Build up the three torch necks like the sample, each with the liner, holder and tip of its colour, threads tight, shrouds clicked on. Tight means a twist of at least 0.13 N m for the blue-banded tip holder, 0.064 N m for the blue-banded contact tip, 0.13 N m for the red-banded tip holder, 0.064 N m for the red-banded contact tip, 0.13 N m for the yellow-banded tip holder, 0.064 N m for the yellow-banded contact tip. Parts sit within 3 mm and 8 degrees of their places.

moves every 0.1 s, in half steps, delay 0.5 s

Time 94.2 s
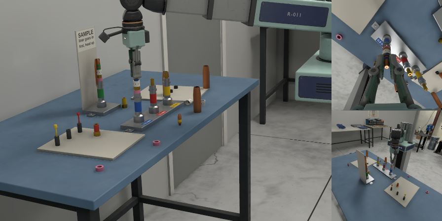C516 R475587658500600500464500593011e500534661

hold
hold
hold
hold
hold
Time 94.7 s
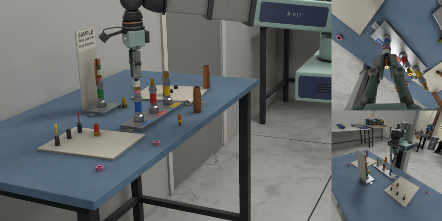C516 R475588658500600500464500593024e500535661

R500490500
R500476500
R500460500
R503450501500498500500
R516446510500494500500
R533452522500486500517
R562472541500472500500
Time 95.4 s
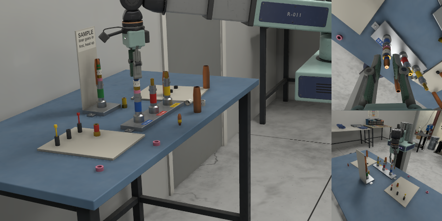C516 R475586658500600500464500593024e500533661

R587494555500456500500
R604516567500434500500
R610530571500416500500
R611540573502400499500
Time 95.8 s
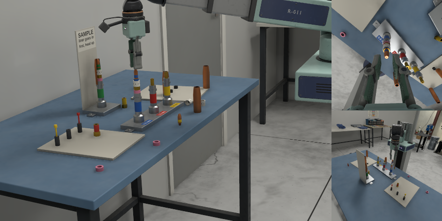C516 R477578659500600500461500592024e502526663

R612546570502392499500
R609554569502394499500
R607558568500404500500
R597564562500424500500
